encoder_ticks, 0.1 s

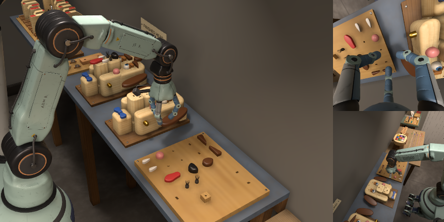R joints -8 10 102 -4 61 -39, 438 51 133, -1 -4 -100, 66 75 -4, 41, tips 0 -28 146, 25 14 147, -25 15 146. Torso joints 275. Base. Camera -16 -933 957, 35 73 -59, 91 -42 2
1956,2164,3207,2002,2743,1604,41,0,-28,146,25,14,147,-25,15,146,275,0,0,2048

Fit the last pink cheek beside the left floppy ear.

1991,2148,3296,1988,2661,1639,41,0,-28,146,25,14,147,-25,15,146,275,0,0,2048
